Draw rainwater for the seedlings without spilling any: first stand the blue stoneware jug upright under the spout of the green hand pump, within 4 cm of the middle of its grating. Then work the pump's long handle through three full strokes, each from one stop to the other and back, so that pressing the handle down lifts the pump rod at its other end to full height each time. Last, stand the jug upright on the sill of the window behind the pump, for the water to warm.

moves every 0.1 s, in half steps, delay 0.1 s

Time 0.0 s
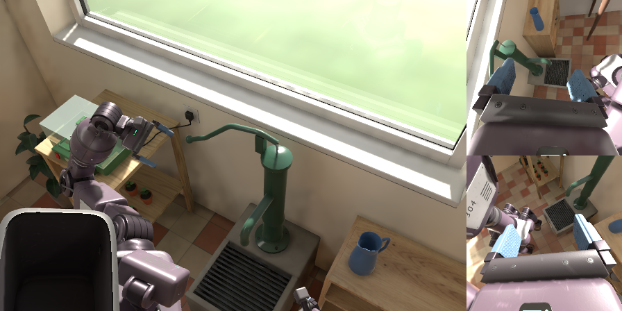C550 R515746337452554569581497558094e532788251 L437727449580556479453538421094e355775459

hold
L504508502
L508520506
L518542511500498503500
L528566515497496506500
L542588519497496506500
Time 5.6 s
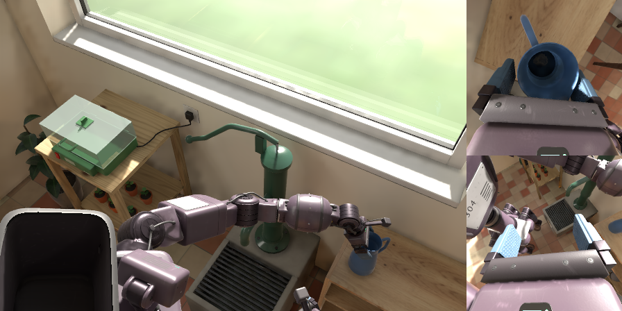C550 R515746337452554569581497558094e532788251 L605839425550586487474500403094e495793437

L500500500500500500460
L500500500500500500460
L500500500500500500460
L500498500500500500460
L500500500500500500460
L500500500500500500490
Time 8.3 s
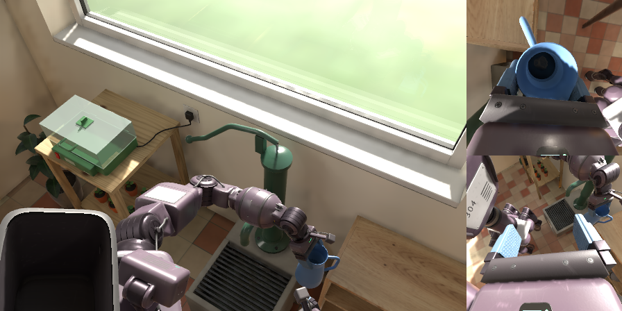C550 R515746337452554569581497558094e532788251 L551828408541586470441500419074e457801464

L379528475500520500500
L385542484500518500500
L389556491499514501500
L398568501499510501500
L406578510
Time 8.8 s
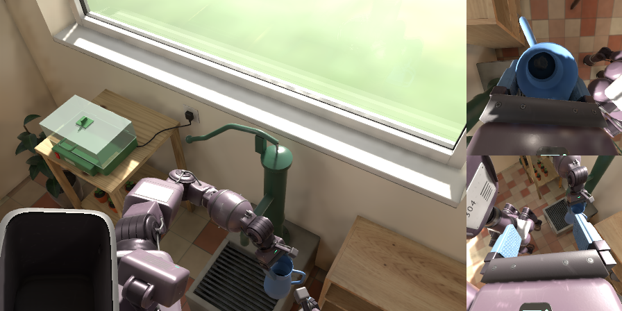C550 R515746337452554569581497558094e532788251 L523836403536586464429500430074e436802471

L418586520
L427592526499498501500
L434596528
L434596528499496501500
L434596528500496500500
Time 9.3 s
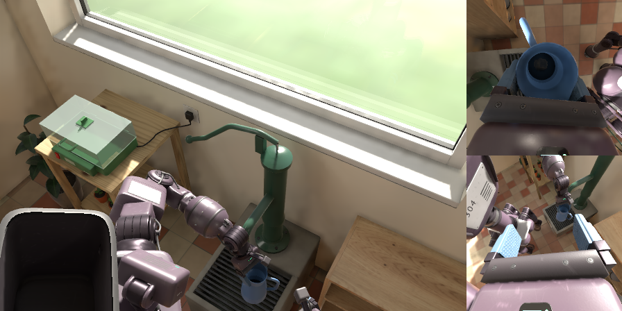C550 R516746337452554569581498558094e532788251 L503859407536586463428500431074e414803471

L434596531500496500500
L435596530500496500500
L436596531
L443598536501496501500
L455598546501496501500
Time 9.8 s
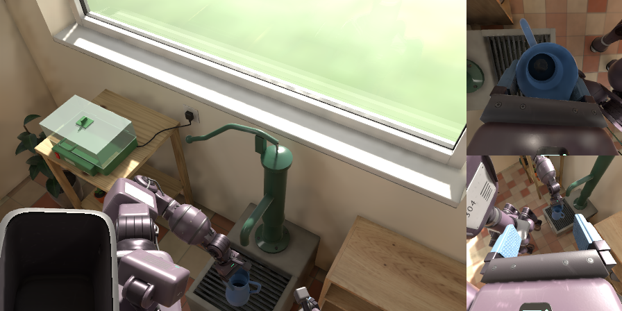C550 R515746337452554569581497558094e532788251 L487884414537585464430500428074e400806467

L478596558e524506502
L501586572
L527568583500498500500
L542548584
L553524582
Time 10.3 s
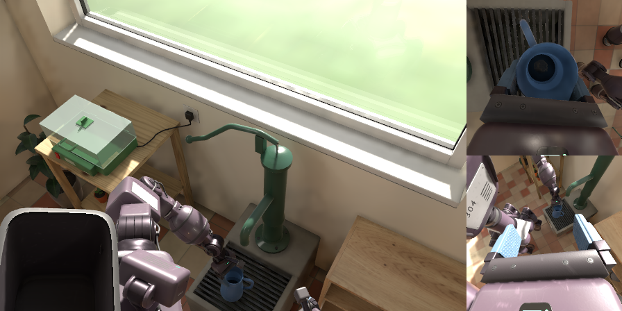C550 R516746337452554569581498558094e532788251 L483908429537586464432499427074e407807468

L549508572
L537500553
L527496535
L513496518
hold
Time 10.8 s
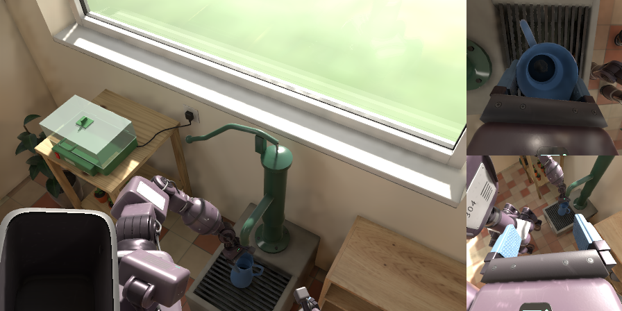C550 R515746337452554569581497558094e532788251 L494911444538586465432499427074e417808468

hold
hold
L501496499
L504498499
L509500498
L511502498
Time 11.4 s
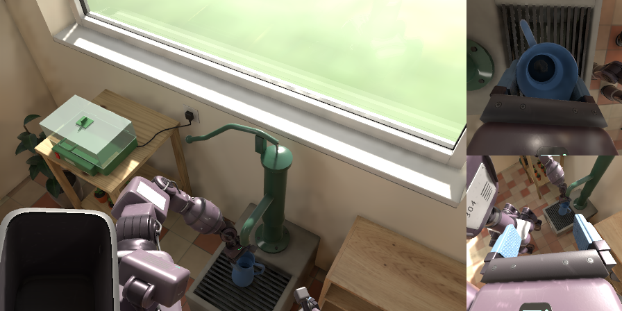C550 R515746337452554569581497558094e532788251 L495911445538586465432500426074e418808468

L511500498
L510500496
L506502497
L503506497
L500508500
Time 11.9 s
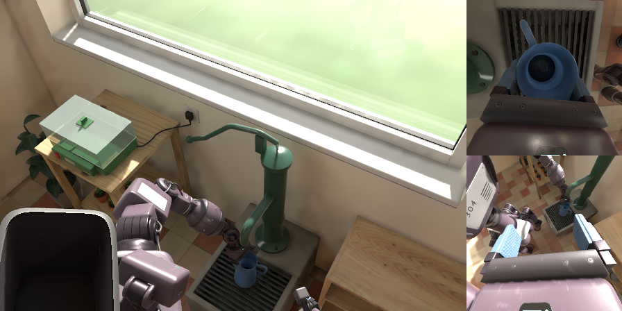C550 R515746337452554569581497558094e532788251 L497913444538586465432500427074e420810467

L500510500
L500496500
hold
L500496500
hold
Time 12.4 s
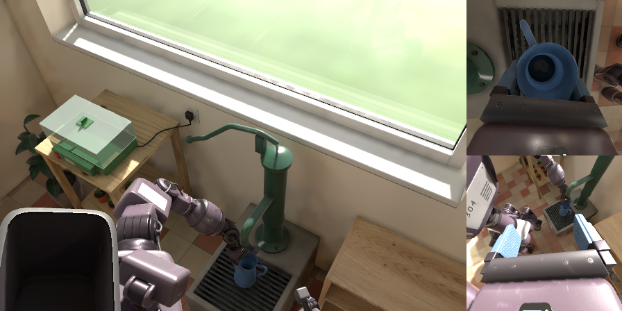C550 R516746337452554569581498558094e532788251 L497913444538586465432499426074e420810466

hold
hold
L494500505
L490502509
L485504514
L487506512
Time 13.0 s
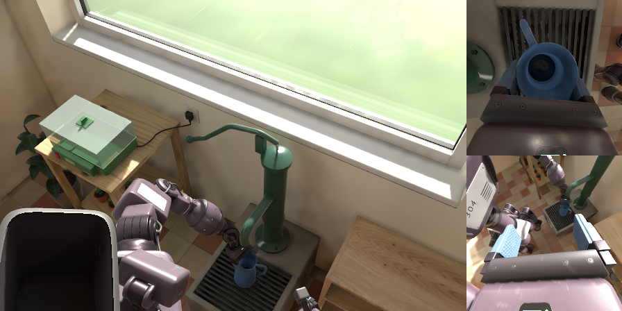C550 R515746337452554569581497558094e532788251 L496913445538585464432499427074e419810466

L491504508
hold
L500502503
hold
hold
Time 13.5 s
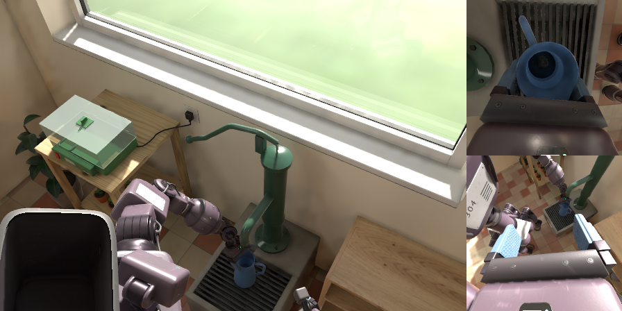C550 R515746337452554569581497558094e532788251 L494914447538585464432499427074e417810466

L500498500500500500500
hold
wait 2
L499496501
hold
hold
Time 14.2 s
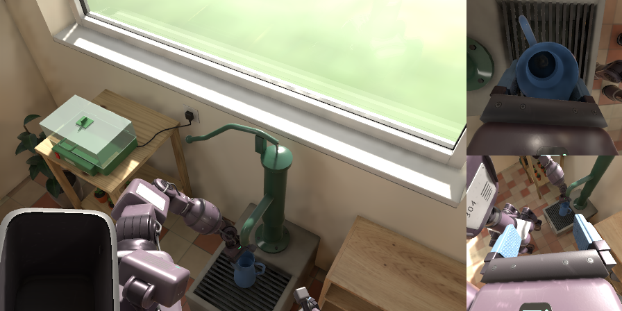C550 R515746337452554569581497558094e532788251 L494914447538585464432499427074e417810466

hold
hold
L501500499500500500520
hold
hold
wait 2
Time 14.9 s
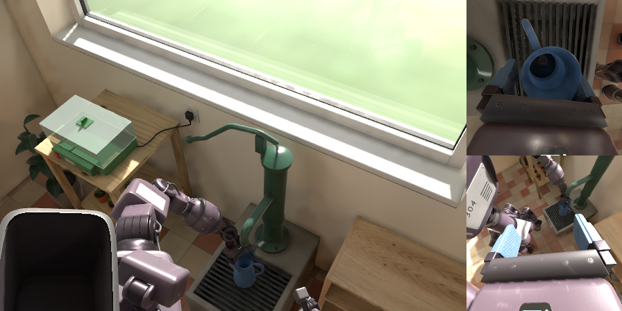C550 R515746337452554569581497558094e532788251 L494914447537586464432499427094e418810466

hold
L494502505
L488504514501500499500
L470502530
L450498549
L436480564500498500500
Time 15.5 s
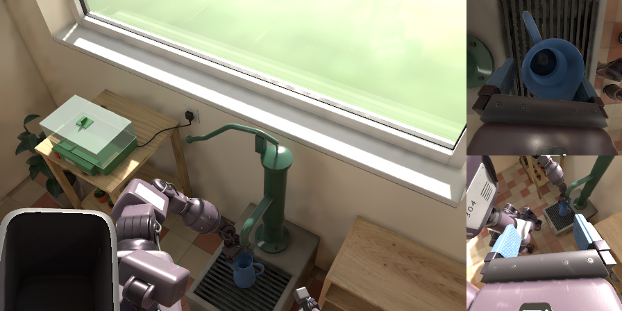C550 R515746337452554569581498558094e532788251 L492914449538586465432500427094e415810466

L436452567499494499500
L449422557499490496500
L464402544497486494500
L476390536497484494500
L477388534497486494500
